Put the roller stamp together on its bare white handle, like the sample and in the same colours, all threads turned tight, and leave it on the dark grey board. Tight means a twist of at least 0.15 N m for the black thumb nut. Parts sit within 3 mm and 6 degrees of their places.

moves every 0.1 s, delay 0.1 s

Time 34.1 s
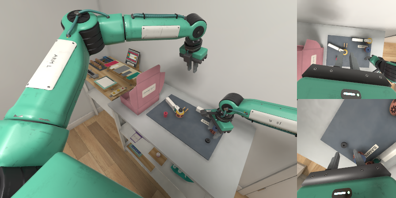C542 R585645336500600500487500599046e640564267 L563578390529592525564500423014e459527351

R498519498e496507505 L536515504504505496500
R499508499e497503503 L519517502e518513500
R499500499500500500500 L505515500501501498500e507507501
L499508499e501504501
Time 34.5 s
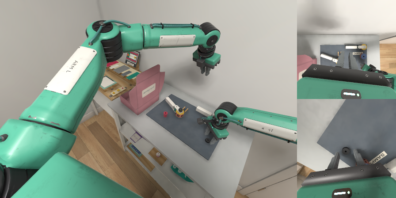C542 R584652335500600500486500599046e639566267 L576585391535590526559500420014e467532350

L498502499e502505501
hold
hold
hold
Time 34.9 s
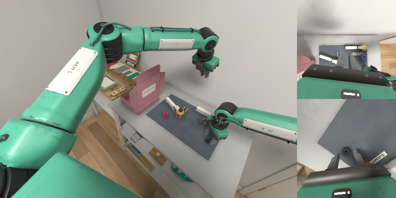C542 R585652335500600500486500599046e639565267 L576586391536590526559500419014e467532351

hold
R499499500 L498498499
R498499500 L497498498
L497498498
hold
